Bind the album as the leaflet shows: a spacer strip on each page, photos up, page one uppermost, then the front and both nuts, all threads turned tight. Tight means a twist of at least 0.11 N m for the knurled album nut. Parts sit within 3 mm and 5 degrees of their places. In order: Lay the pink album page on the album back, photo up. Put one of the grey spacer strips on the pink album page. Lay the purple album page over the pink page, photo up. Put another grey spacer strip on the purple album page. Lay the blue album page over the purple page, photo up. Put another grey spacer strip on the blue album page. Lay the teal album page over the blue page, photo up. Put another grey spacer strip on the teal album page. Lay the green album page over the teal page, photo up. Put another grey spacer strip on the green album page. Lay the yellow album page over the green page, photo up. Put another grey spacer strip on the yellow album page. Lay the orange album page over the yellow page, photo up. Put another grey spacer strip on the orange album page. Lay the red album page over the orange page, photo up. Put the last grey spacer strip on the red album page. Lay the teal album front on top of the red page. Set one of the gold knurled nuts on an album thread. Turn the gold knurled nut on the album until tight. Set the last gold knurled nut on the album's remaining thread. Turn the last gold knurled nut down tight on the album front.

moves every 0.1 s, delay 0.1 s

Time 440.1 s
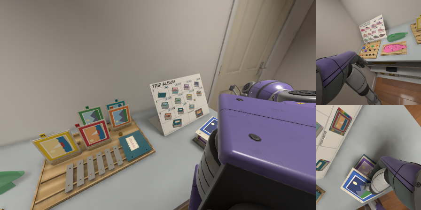C530 R580592360421530447521595522000t516538624i519553626m505553624r488553621e591538310 L417526161500600500591500458096t515512623i521394624m504394625r487393622e483516105 E435530

R500504500
R500505500
R500504500
R500504500
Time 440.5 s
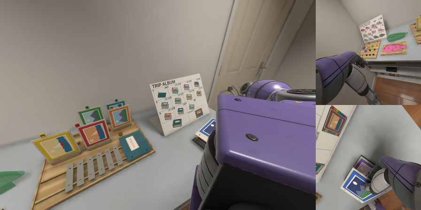C530 R580594360421532447526595519000t516538624i519553626m505553624r488553621e591538310 L417526161500600500591500458096t515512623i521394624m504394625r487393622e483516105 E435530

R500504500
R499505500
R499505500
R500503500
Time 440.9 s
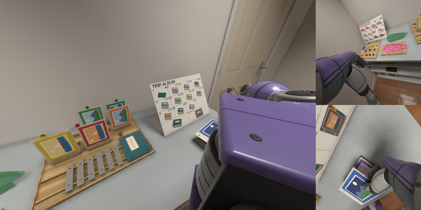C530 R580595360421532447526595519000t516538624i519553626m505553624r488553621e591539311 L417526161500600500591500458096t515512623i521394624m504394625r487393622e483516105 E435530

hold
Rt502516494
hold
hold
